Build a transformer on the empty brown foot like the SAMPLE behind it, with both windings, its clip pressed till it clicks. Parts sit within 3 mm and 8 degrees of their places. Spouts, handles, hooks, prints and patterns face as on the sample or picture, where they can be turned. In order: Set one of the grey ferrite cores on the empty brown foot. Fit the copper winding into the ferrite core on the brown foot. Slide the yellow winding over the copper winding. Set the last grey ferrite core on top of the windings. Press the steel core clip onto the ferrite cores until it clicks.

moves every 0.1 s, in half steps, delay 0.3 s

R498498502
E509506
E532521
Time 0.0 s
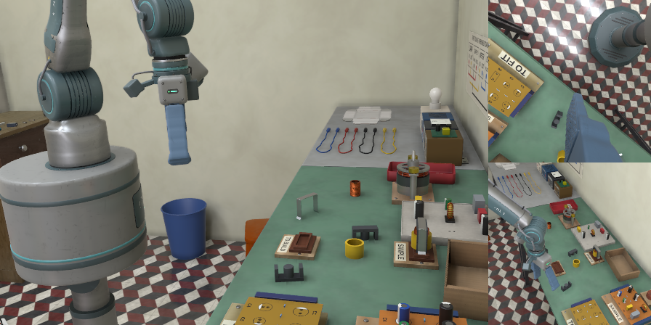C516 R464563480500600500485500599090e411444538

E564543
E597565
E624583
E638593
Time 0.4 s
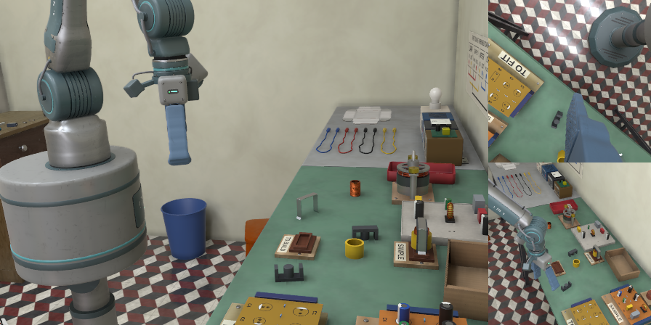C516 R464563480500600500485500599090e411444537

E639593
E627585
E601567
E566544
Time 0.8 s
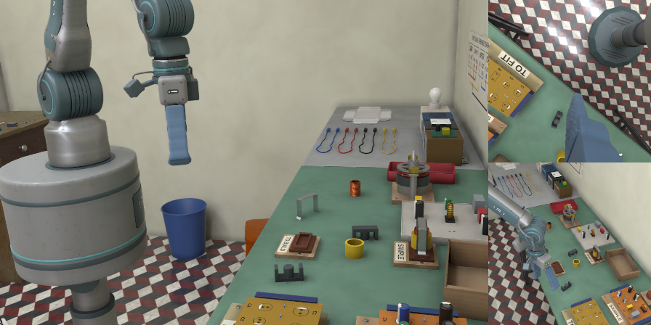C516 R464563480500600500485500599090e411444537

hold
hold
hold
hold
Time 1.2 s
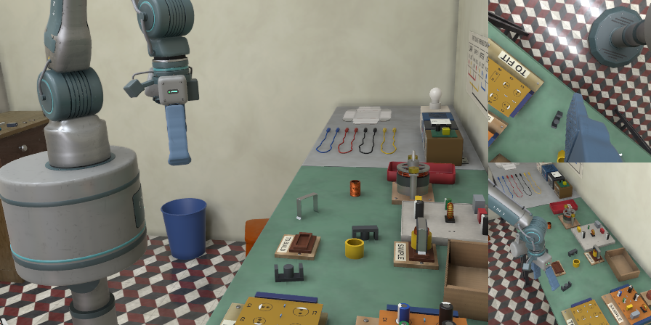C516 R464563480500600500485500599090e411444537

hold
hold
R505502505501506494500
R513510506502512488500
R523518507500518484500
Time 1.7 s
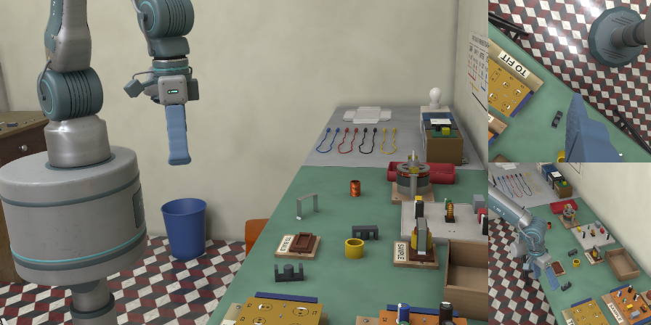C516 R464563480500600500485500599090e411444537

R531522507500524480500
R536526508502528476500
R536526506502530476500
R536526507501530478500
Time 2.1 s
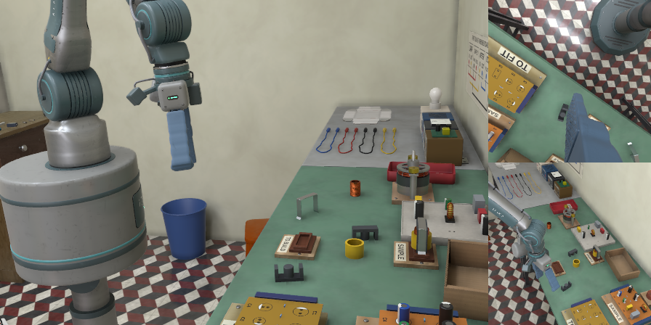C516 R469567481511599500499500600090e412445537

R537526508502530480493
R538530510501532482500
R540530508499532484500
R540530508498532484500
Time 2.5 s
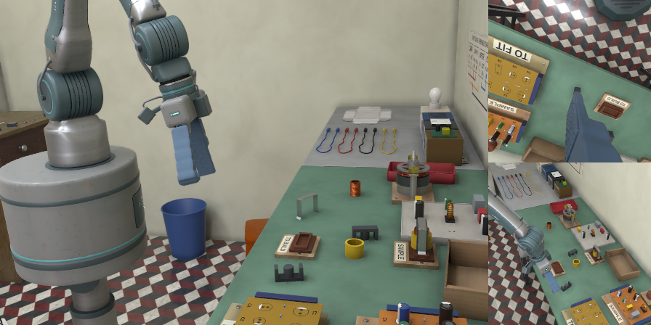C516 R478573482527596498521497598090e414446535

R541532507499534484500
R540534507496534486500
R544536507495534489500
R543536507494534490500
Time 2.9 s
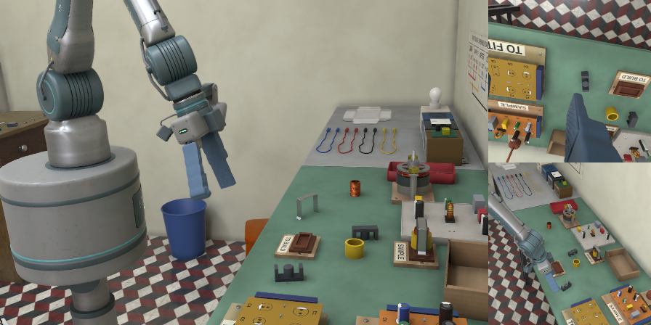C516 R487581483536593489544494589083e420448533

R543536507492534491500
R543536507491532492500
R546536507489532494500
R545536506487534496500
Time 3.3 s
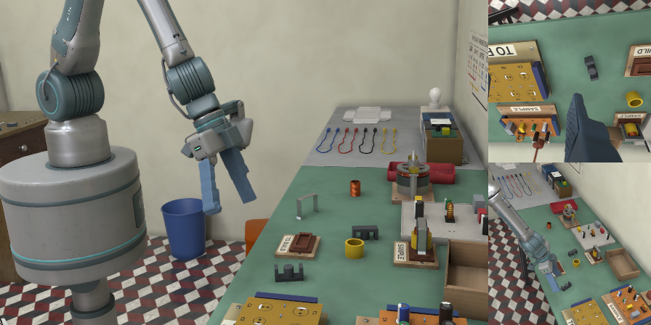C516 R497590484537589475565494575083e430453532

R543536506487534496500
R541538506487534497500
R540538506485532497500
R538538506484532495500
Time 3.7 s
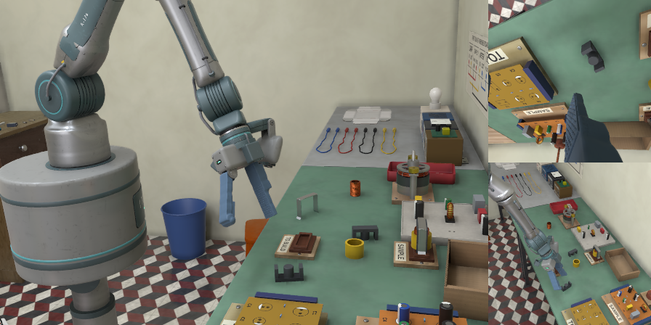C516 R507599485531586459582497557083e445461534

R537536506484532496500
R536536507484532497500
R534536506484532496500
R532538506485532495500
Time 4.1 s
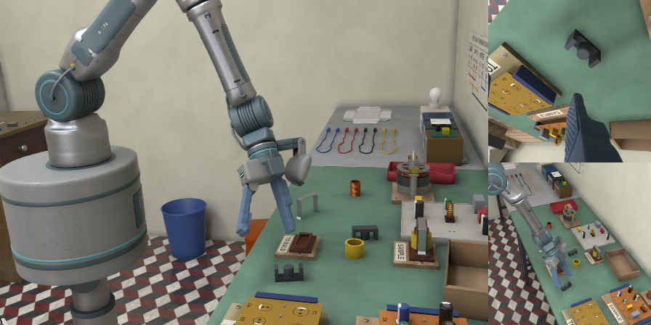C516 R516608486521580443594501535083e460473538

R532540506487530495500
R527542507489526496500
R520540504490522497500
R508532505494514498500
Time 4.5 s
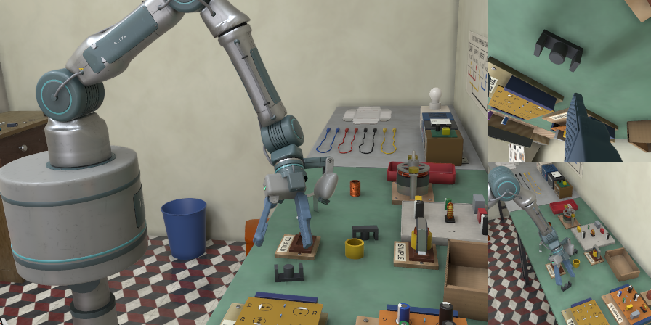C516 R524617487507573432599501511083e472488543

R500520502
R498508502
hold
hold
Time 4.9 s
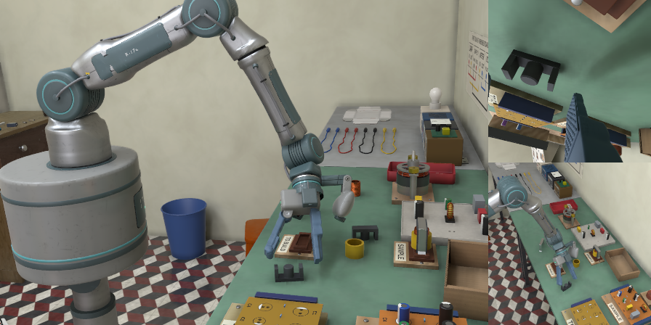C516 R527624488500570428600500500083e478498545

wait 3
R496494502
hold
R496494502
hold
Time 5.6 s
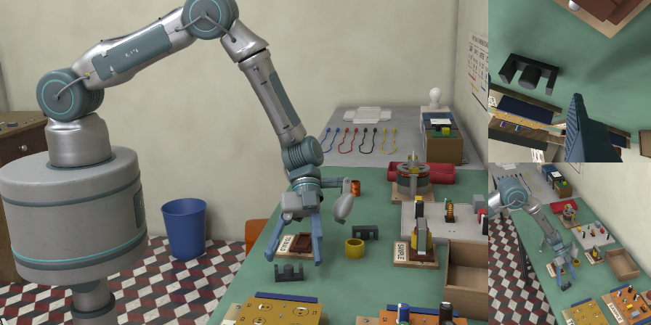C516 R527625488500570429600500500083e478498545

hold
R488502498
R478506494
R474508492
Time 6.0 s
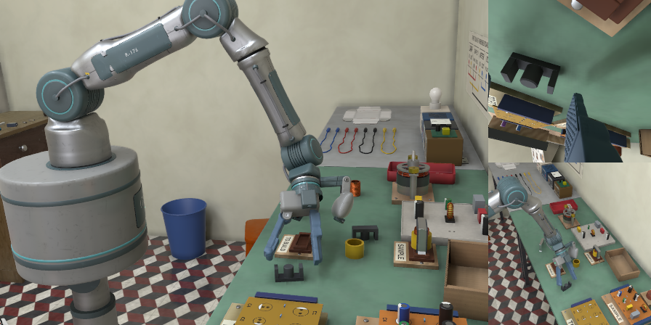C516 R526624488500570429600500500083e478498545

R478508494
R484508496
R488506498
R494502500
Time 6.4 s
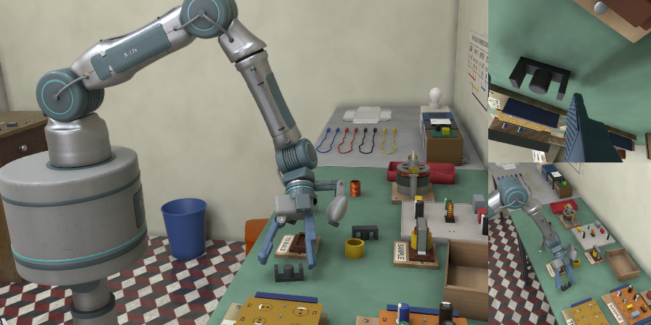C516 R522626486500570429600500500083e478498543

hold
hold
R498496502500500500463
hold
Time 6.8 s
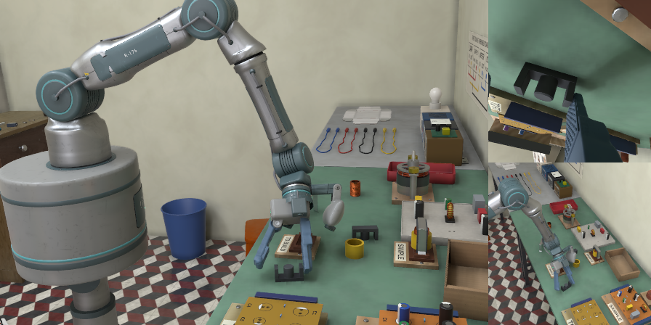C516 R521628486500570429600500500083e478499543

hold
hold
hold
hold
hold
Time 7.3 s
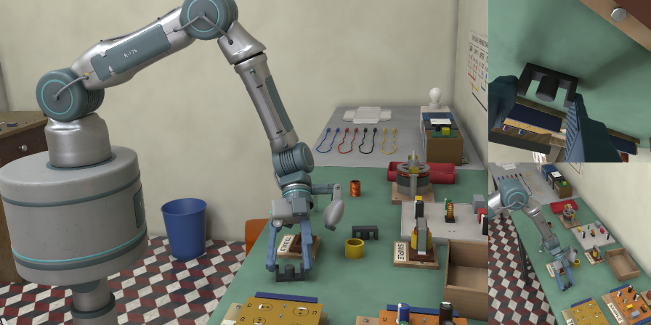C516 R521628486500570429600500500058e478498543

hold
R500488508500492500500
R502480518500484500500
R503474530500476498500
R506474538500466498500
R507478543500462500500
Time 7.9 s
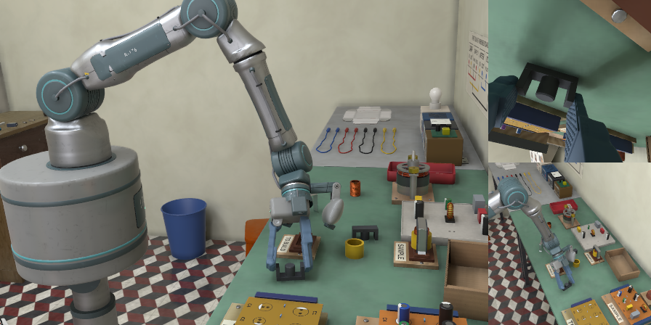C516 R521626487504570429600500506058e477496544

R508480546498462500500
R509482546499462498500
R507484547501462498500
R507486546501462498500
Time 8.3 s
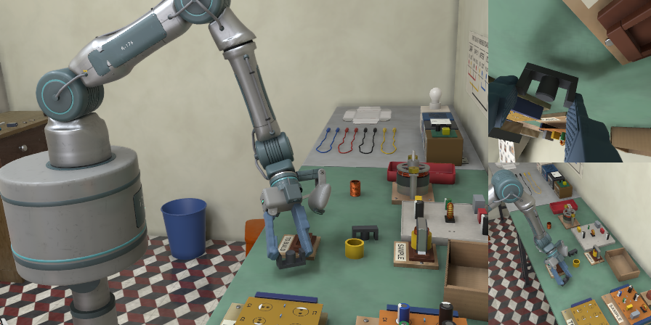C516 R523622496524569432595499532058e474489547

R506486546499462497500
R507486546499462497500
R509486547500462500500
R508488547500462500500
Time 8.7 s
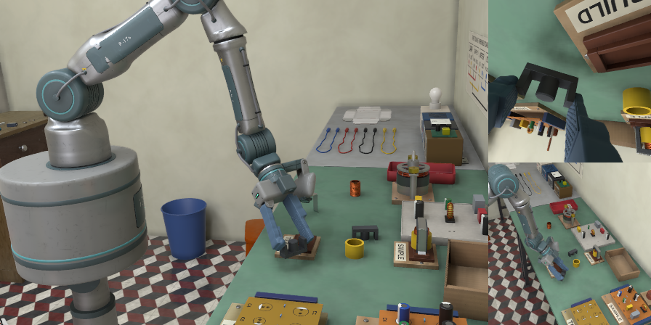C516 R525619506543569441582498557058e471484549

R506488546500460497500
R506490547500460497500
R505490547500462497500
R506490547499462498500
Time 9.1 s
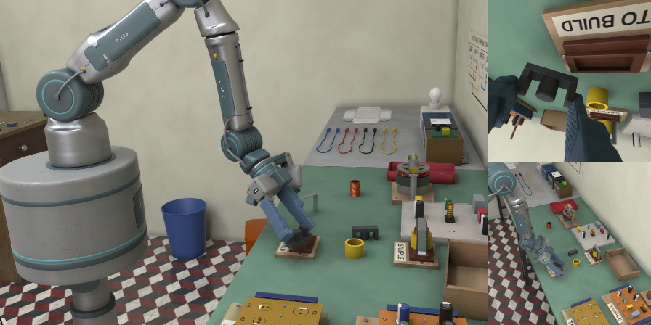C516 R527617516558568456562498578058e469481549

R504492546499462498500
R504496540501468497500
R502502532501474497500
R500510519500484500500
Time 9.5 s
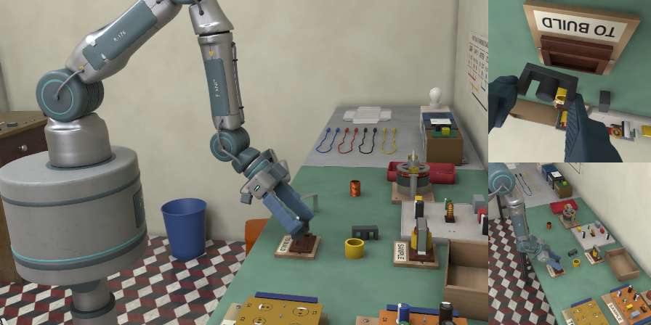C516 R529615525569567473537498593058e467479547

R498514507
R499508502
hold
hold
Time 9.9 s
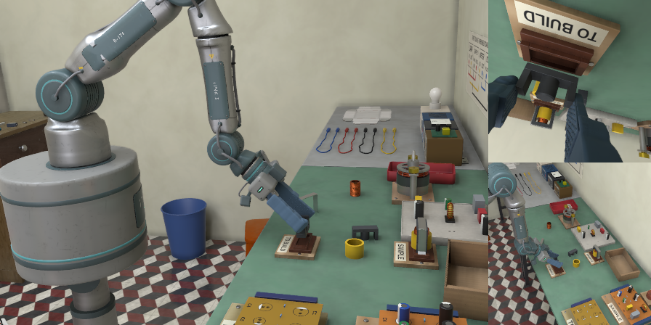C516 R530618530572567483525497597058e468481545

hold
R498506499498502499500
R497512497
R498512499498502501500
R498506501
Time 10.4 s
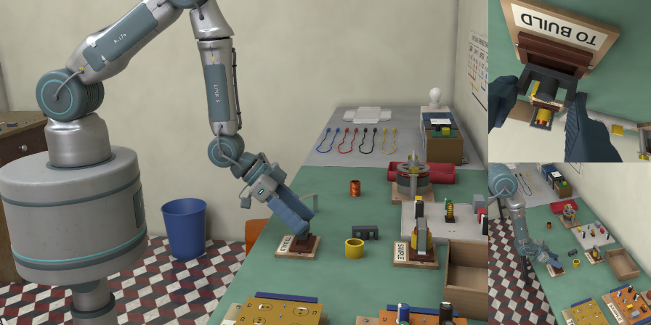C516 R530618530573567482526498597058e469482545

R494502502
R494500500
R493498498
R494498500
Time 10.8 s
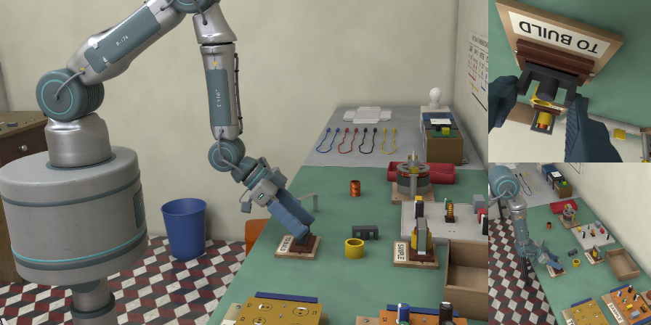C516 R530621529572567481527499596058e471485545

R494500500
R496502501
R498504501497502505500
R501506502496502509500
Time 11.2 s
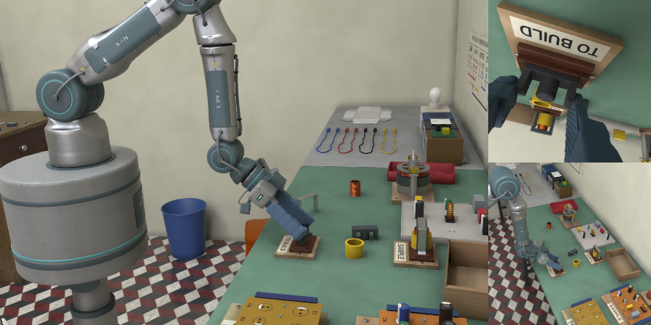C516 R529621529573566481526498596058e471485544

R501502502498500509500
hold
hold
hold
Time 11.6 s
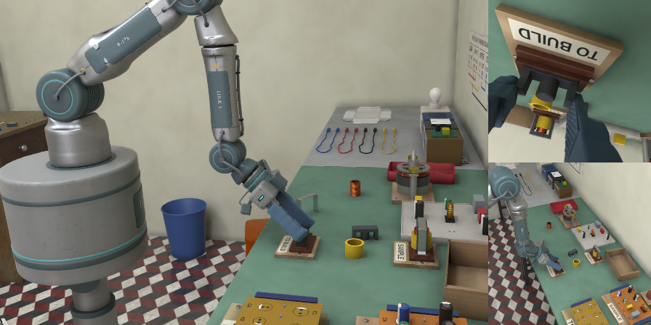C516 R530623529569569480527501596058e471485545

R496498501499500498510
hold
R498498501500500500500
R498498501
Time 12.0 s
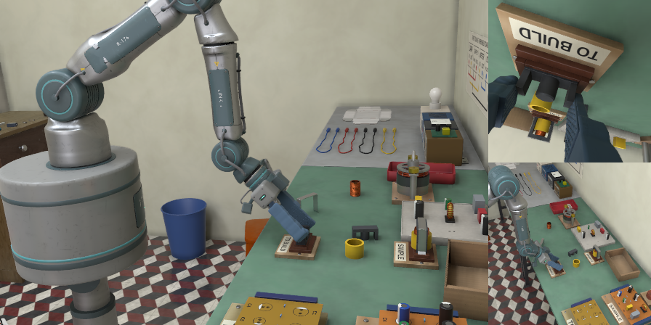C516 R530623529569570480527501596058e471485545

hold
R499496502
R499496504
hold
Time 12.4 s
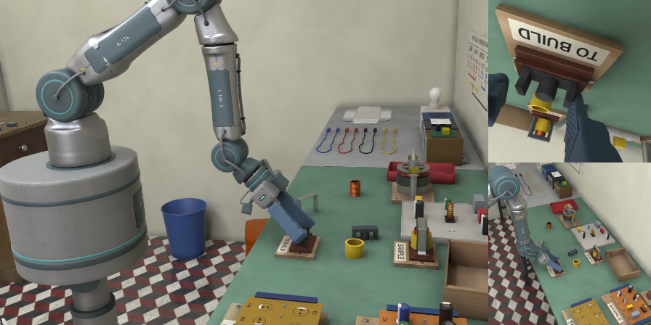C516 R529623529569570480527501596068e471485545

hold
hold
R499486502
R500472506
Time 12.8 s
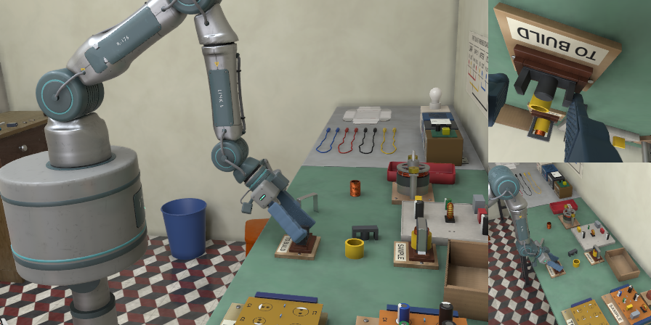C516 R530623529569570480527501596068e471485545

R511462526
R523460548500498500500
R538462573499496498500
R548468587499496498480
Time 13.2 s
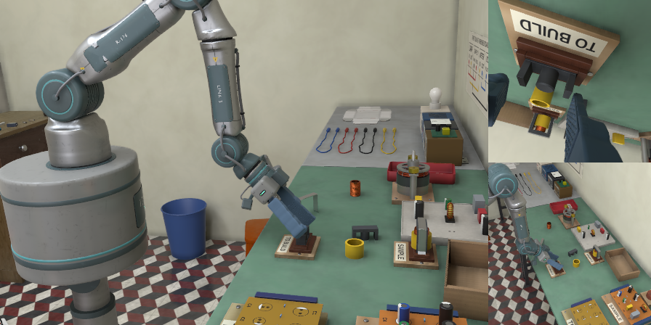C516 R531619531569569480527501596068e469481548

R549476593500494498500
R550480595500494498500
R551482595500494498500
R550486595
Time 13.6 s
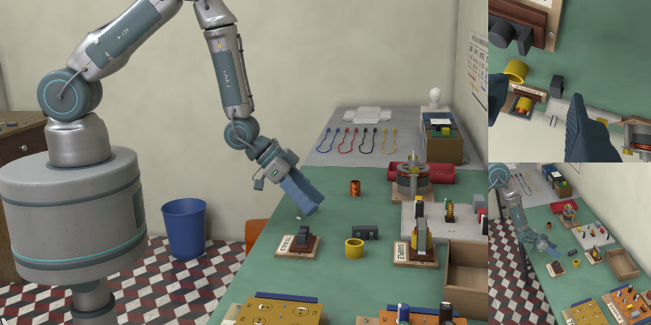C516 R540612549570569482524501597057e468477561

R549488594500494498500
R551490594500494498500
R551494594500494498500
R550496594502494500500
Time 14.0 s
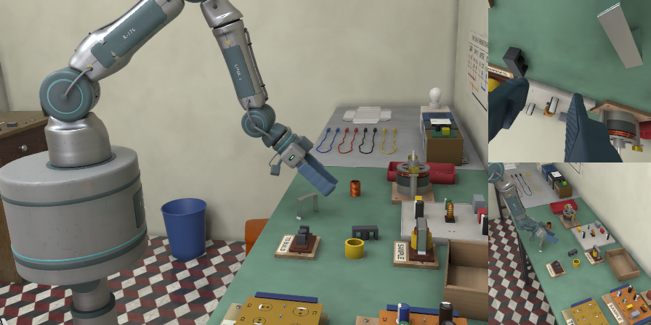C516 R552610569572568485520501598048e468479575

R551498592502494498500
R550500593500494498500
R547506590500494498500
R545510582500494498500
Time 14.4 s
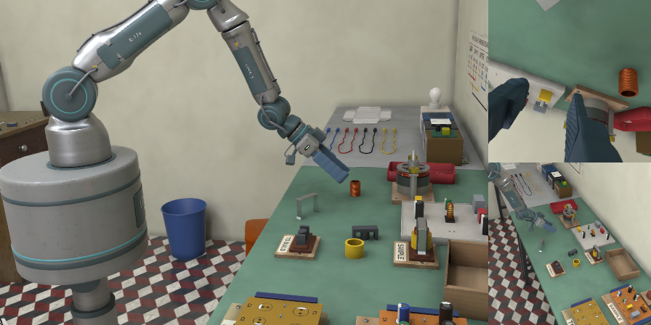C516 R564609590573568488516501599048e470484586

R535518564
R524524545
R511522521502498498500
R503518506
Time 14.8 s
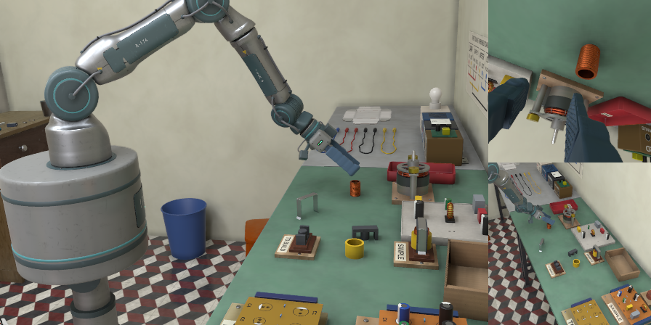C516 R573612608573567489513501599048e472493595

hold
R498500496
hold
hold
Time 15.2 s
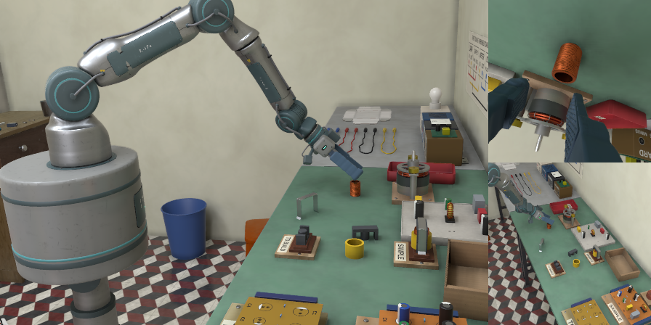C516 R575617611574567490512501599048e474498597

hold
hold
R498498496
R497498494
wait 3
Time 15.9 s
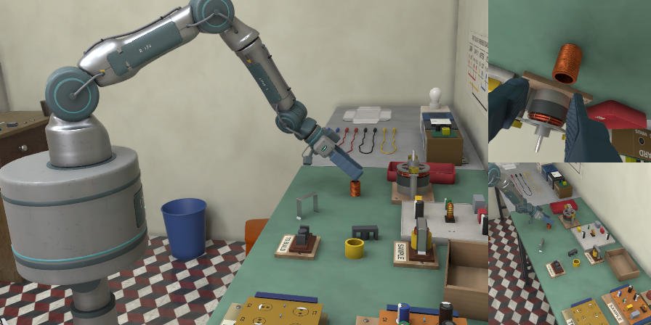C516 R575617611574567491512500599048e474497597

R500504502
R502512504
R502522502
R500526500
R498524498
